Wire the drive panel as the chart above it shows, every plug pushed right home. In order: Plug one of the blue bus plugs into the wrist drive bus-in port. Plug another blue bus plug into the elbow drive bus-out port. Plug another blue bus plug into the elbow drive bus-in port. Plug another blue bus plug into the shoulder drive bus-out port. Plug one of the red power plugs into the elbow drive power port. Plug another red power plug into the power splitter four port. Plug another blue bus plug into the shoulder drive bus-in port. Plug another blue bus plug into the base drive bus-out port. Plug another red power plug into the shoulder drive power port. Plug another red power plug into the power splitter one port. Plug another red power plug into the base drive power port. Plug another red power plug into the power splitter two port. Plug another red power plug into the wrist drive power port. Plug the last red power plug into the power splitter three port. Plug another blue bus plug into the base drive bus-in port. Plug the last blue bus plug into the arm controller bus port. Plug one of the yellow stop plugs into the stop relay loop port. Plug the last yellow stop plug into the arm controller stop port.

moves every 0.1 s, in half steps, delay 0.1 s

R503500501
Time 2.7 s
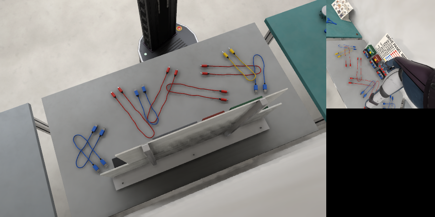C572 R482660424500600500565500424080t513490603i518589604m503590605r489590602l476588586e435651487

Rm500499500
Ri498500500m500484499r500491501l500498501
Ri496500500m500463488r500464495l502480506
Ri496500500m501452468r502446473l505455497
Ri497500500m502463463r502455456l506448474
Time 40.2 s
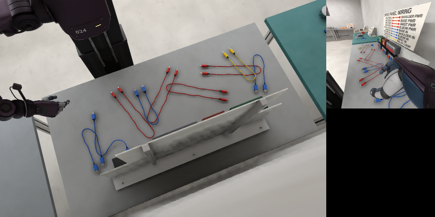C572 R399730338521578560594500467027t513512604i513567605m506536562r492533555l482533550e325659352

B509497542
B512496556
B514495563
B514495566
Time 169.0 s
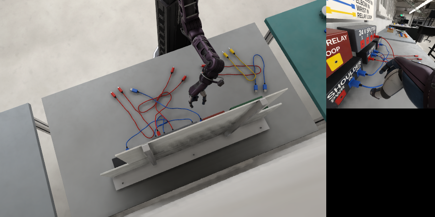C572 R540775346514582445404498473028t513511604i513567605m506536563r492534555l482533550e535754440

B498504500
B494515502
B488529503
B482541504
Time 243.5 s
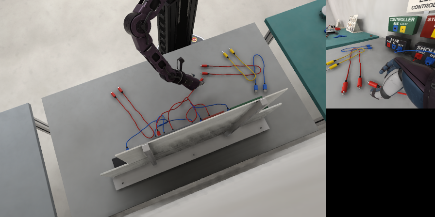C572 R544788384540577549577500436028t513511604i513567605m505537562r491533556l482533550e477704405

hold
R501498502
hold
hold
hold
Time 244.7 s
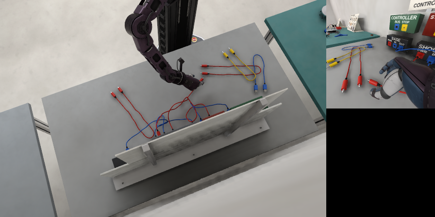C572 R545790385540578549577500436025t513513604i513565605m505537562r491533556l482533550e478706405

R521534510500508500500t500504500i500495500e508538512
R515532508500506500500t500503500i500495500e508536512
R510528506t500504500i500495500e509528509
R506520504t500504500i500495500e511518503
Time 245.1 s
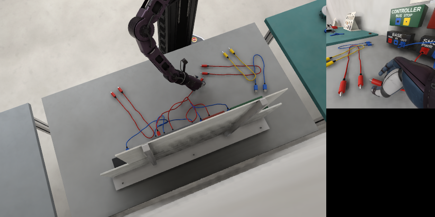C572 R548796386543577547574500433018t513517604i513559606m505537562r491533556l482533550e480713406

R503512501i500495500
R501506502t500504500i500494500
Rt499504500i500494500
Rt499504500i500494500
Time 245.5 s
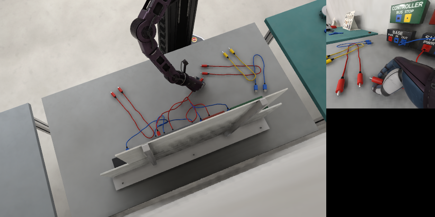C572 R549798386543577547574500433013t513521604i513555606m505537562r491533556l482533550e481714407

Rt499504500i500493499
Rt499504500i500493499
Rt499504500i500493500
Rt499501500i500498500
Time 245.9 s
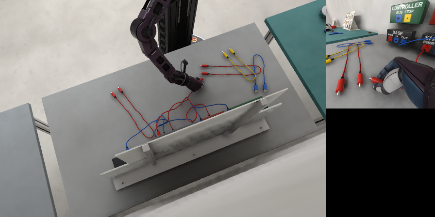C572 R549798386543577547574500433005t514524605i513549606m505537562r491533556l482533550e481714407

Rt500510497i502491496m500500499r500500499
Rt501519493i503483491m500500497r500500497l500500498
Rt501524490i504478488
Ri502479489m500500497
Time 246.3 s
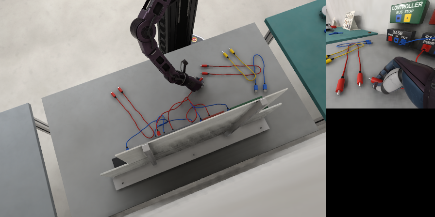C572 R548798386543577547574500433003t514526604i518546605m505537560r492533554l482533549e481714407

Rt501523491i499479489m500500497r500500498l501500498
Rt502523491r500500498
Rm500500497r500500498l501500498
hold
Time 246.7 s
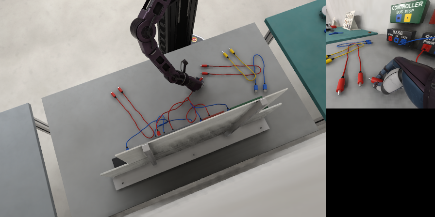C572 R548798386543577547574500433003t514526604i514546605m505537557r492533552l483533546e481714407

Rm500500498r500500498l500500498
R502496499t502525490i504478489m500500498r500500498
R500474491t502526489i504477488m500500498r500500498l500500498
R496448479500504500500t502523491i503480490m500500498r500501498l500501499
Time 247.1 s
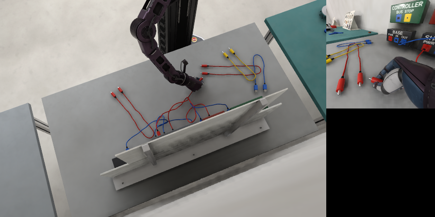C572 R548797386542577547574500433002t513526604i514546605m505537554r492533549l482533544e481712406

R485432467505526506500t502515495i502487495m500501498l500501499
R474432462512552514500t502512496i502489496
R465438457516568519500t502513496i501488495r500501499l500501499
R463446458520568517500t502516495i503485494
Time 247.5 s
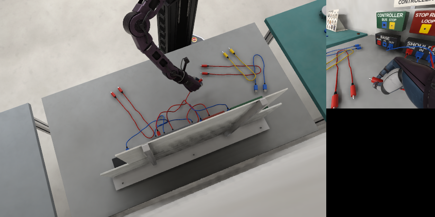C572 R544784378549578539551510415003t514526604i514547605m505538553r492534548l482535543e474699406

R470458464518558513500t502518494i503482492
R478468471513544509500t503521492i504480491r500501499
R480476474513538507500t503523490i503477488
R477476473513538504500t503526489i504475487
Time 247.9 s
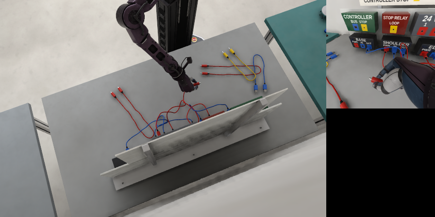C572 R538777371555578529519523404003t514527604i514547605m505538552r492535547l482535543e471691406

R472472467516546505500t502518493i503482492r499501500
R468468463521556505500t501511497i501489496
R461466455526566502500t502514495i502486494
R460464448527572500500t502516494i502483492
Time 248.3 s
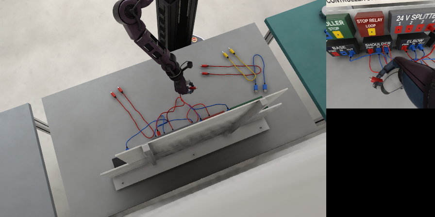C572 R532771363563576518483536409003t514526604i514547605m505538552r491536547l482535543e469686408

R461466446527574495500t502519493i503481491
R463468445525574492500t502522491i503478489
R466472441524574490500t503524490i505477488
R471474439522574486500t503525489i504476487
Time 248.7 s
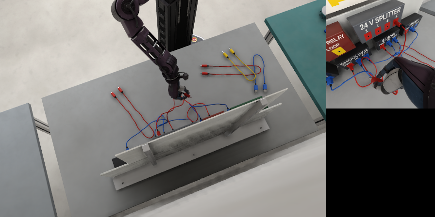C572 R524765351571571497444553436003t514527604i515547605m505538552r491536547l482535543e468684409

R476480436520574483500
R483486432520572481500
R494494427513560482500
R505502426509546487500e544526464
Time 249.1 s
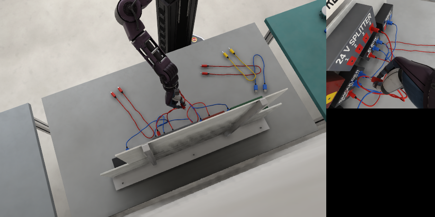C572 R520762337572564472431567474003t514527604i514547605m505538552r491536547l482535543e472687405

R514508435505528493500e548522467
R518506448e545518470
R511506474
R504502491
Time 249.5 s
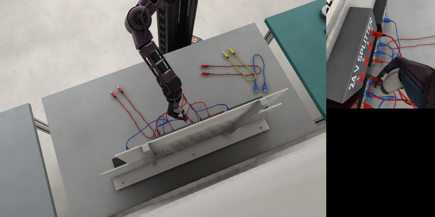C572 R522764326570562465431570485003t515527604i514547605m505538552r491536547l482535543e480691399

Rt501522491i504479489
Rt501514495i503486494
Rt500511497i502489496
hold
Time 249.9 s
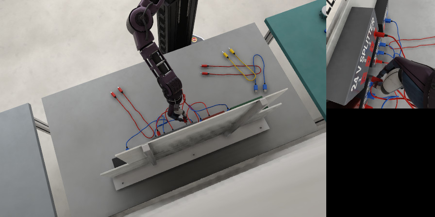C572 R522764325570562465430570485003t514527604i515547605m505538552r491536547l482535543e480691399

Ri500488495
hold
hold
hold
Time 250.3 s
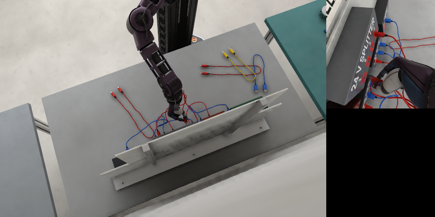C572 R522764325570562465430570485004t514526604i513547605m505538552r491536547l482535543e480691399

hold
hold
hold
hold
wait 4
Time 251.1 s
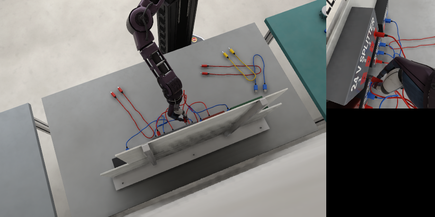C572 R522764325570562465430570485004t514526605i514547605m505538552r491536547l482535543e480691399

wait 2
R501498502495492498500
R498498501491486496500
R499496498489482497500
R501496497489482497500
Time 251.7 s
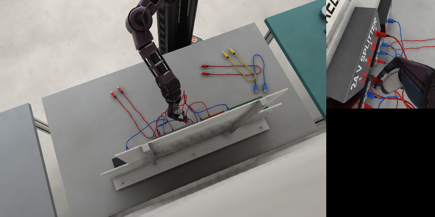C572 R522763325574559468433570476004t514526605i514547605m505538552r491536547l482535543e479691400

R504496495492486497500
R504498494
R505498493
R506500495
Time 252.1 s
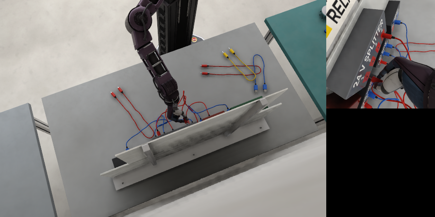C572 R523763324576557470436570470004t514526605i514547605m505538552r491536547l482535543e480692400

R504498495
R504498494
R504498495
R504498495500502500500i502490496
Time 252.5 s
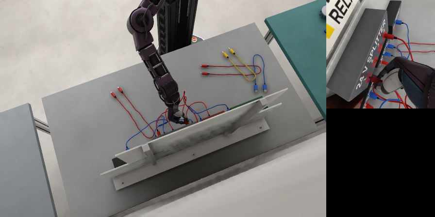C572 R523763322576557470436570470004t514526605i514547605m505538552r491536547l482535543e481692399

R504496495504506503500
R506496495506508504500
R507498496505506502500t502515495i502486495
Rt503518494i503484494
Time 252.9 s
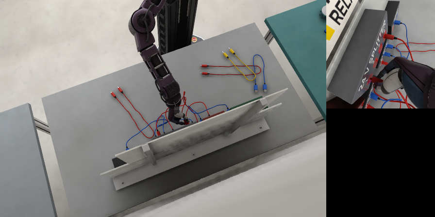C572 R523763321574559469434570475004t513526604i513547605m505538552r491536547l482535543e482693398

Rt503520493i503481492
Rt503522491i503478489
Rt504522490i499474486
R504496500t506524489i502473485
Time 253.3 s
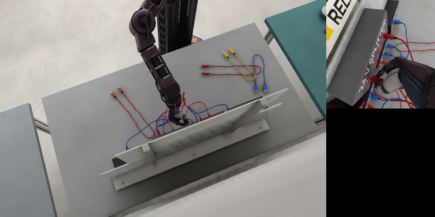C572 R524763321574559469434571475002t512528604i515548606m505538552r491536547l482535543e483693398

Ri504474486
hold
hold
hold
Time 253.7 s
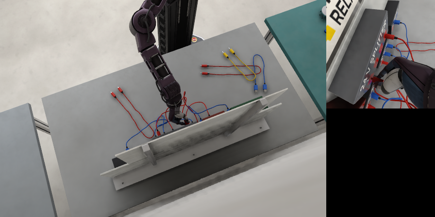C572 R524763321575559469434571475002t513528604i513548605m505538552r491536547l482535543e483693398

R503500501t506523490i505476488
R505498502
hold
Rt505522491i505477489
R504498500
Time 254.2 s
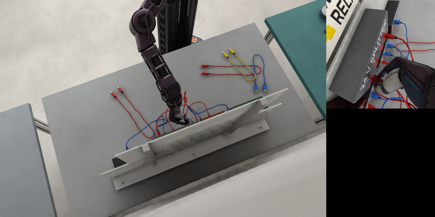C572 R524763321574559469434570475002t514528604i513548605m505538552r491536547l482535543e483693398

hold
hold
R505498497
hold
hold
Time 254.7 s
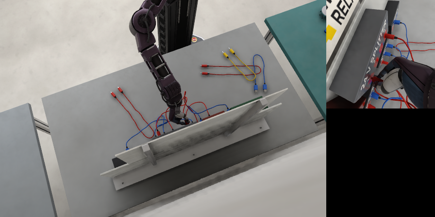C572 R524762321574559469434570475002t514528604i513548606m505538552r491536547l482535543e483693398

hold
hold
R503500501
hold
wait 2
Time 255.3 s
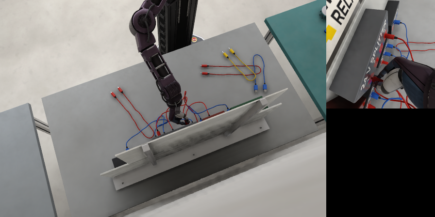C572 R524762321574559469434570475002t514528604i513548606m505538552r491536547l482535543e483693398

Rt502513495i502485494
R506498499t500502499i500497499
Rt500498500i500502500
R506498499t501497500i500504500
Rt500495500i499507499m500500501r500499501l500499501
Rm500500502r500498503
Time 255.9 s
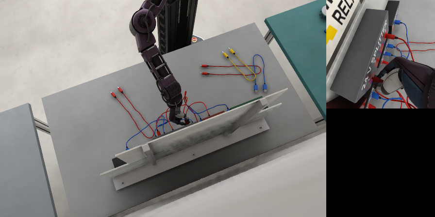C572 R525762321574559469434570475007t514525604i513551606m505538552r491536547l482535543e483693398

Rt499499501m500499506r500498505l500498504
Ri500501500m500497505
R501498506503502501500m500499506l501498503
R499498512506506504500m500501503r500500502l501500504
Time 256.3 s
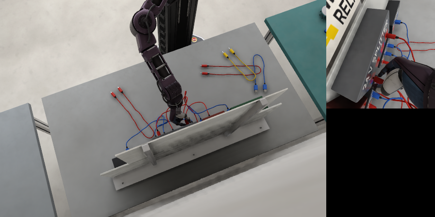C572 R525762321574559469434571475011t513523605i512556605m505536558r491534552l481533546e483693398

R497498517509510504500m500501503
R496498522511512503500r500500502
R496498522512512505500m500500502
R496498522512512505500m500500502r500500502
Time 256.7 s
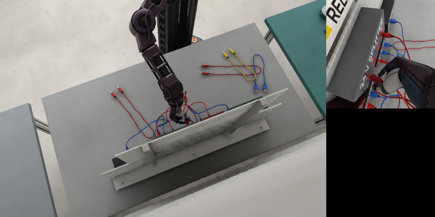C572 R524762324571563468431570484010t513523605i513556605m505536561r491534554l482533550e482692398

R497498520509510504500
R498498514506506504500
hold
hold
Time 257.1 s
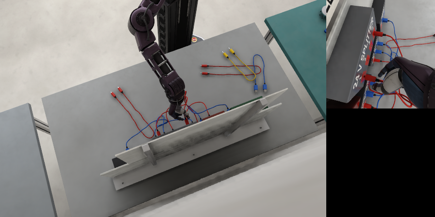C572 R523762327567567467428569492010t513523605i513556605m505536562r491534555l482533550e481691398

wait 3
R502498504
hold
hold
R502498504499500498500t499505499i500498500
R502496504t499506499i500496500
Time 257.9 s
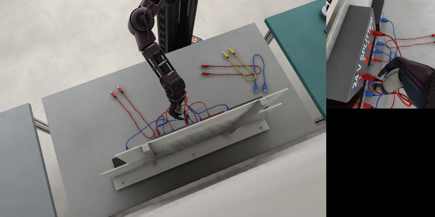C572 R523762327567566468428569492009t513524605i513556605m505536562r491534555l482533550e481691398

hold
R501498502500502500500t500504500i500496500
R502500499t500503500i500496500
R501500497t500503500i500496500
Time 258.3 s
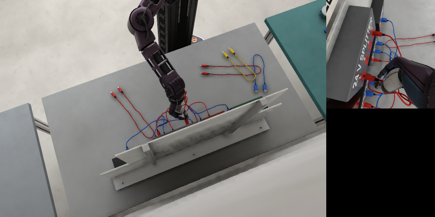C572 R523762327567566467428569493001t512530604i513551605m505536562r491534555l482533550e481691398

R504500494t500504500i500496500
R504502491i500495500
R507502487t501500500i500497500
R508500485t503504498i501493497m500500499
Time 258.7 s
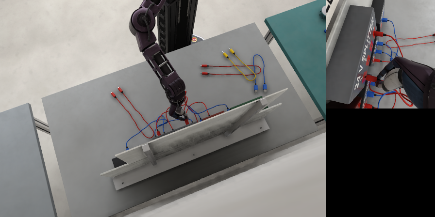C572 R523763325567566467428569493000t510532604i513549606m505536563r491534555l482533550e483692398

R509498482t505510497i503488495m500500497r500500498l500500498
R511498478499500498500t506507498i502492497
R515498477t506506499m500500497r500500497
R516500478t504505498m500500497l500500498
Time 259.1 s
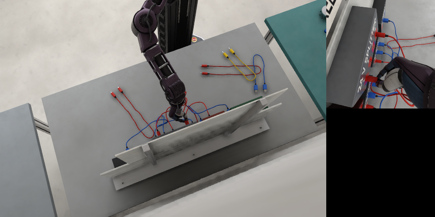C572 R523762323567566468428569493000t508533603i514550606m505537560r491534553l482533548e485693396

R515500481i501491497r500501498
R512502487t509505499
R508502498
R506502508t512506500
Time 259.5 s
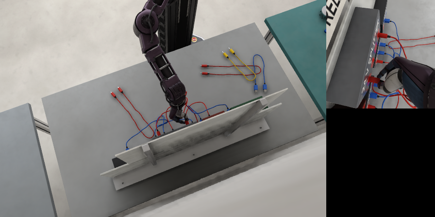C572 R524762322568566467429570493000t504532603i513550606m505537557r491534551l482533547e486693396

R504502512
R503502514
hold
hold
